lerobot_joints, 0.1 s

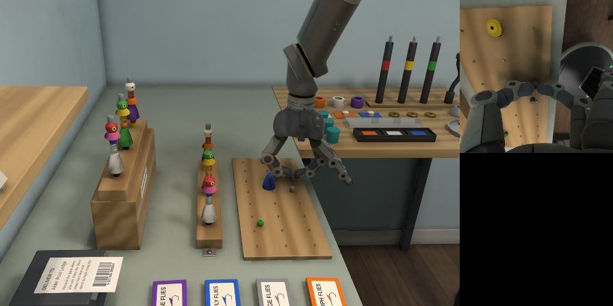R joints -28 44 -46 123 44 44 95, 491 -89 16, 0 0 -100, -96 -27 0, 5, tips 0 -16 158, 30 120 161, 0 11 160, -30 122 160. Torso joints 734. Camera 370 827 538, 26 -85 -45, -95 -30 2
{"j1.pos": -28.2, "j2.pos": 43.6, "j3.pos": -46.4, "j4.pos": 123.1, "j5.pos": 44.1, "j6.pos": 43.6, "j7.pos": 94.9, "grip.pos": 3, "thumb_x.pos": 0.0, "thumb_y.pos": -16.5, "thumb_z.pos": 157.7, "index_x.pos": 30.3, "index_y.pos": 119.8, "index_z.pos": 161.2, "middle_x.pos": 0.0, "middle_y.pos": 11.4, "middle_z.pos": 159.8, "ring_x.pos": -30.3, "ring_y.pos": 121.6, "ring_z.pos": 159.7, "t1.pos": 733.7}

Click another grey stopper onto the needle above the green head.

{"j1.pos": -31.5, "j2.pos": 42.2, "j3.pos": -49.2, "j4.pos": 121.7, "j5.pos": 39.8, "j6.pos": 46.9, "j7.pos": 98.6, "grip.pos": 0, "thumb_x.pos": 0.0, "thumb_y.pos": -12.0, "thumb_z.pos": 155.7, "index_x.pos": 30.3, "index_y.pos": 116.3, "index_z.pos": 163.7, "middle_x.pos": 0.0, "middle_y.pos": 4.9, "middle_z.pos": 156.8, "ring_x.pos": -30.3, "ring_y.pos": 116.6, "ring_z.pos": 163.2, "t1.pos": 733.7}
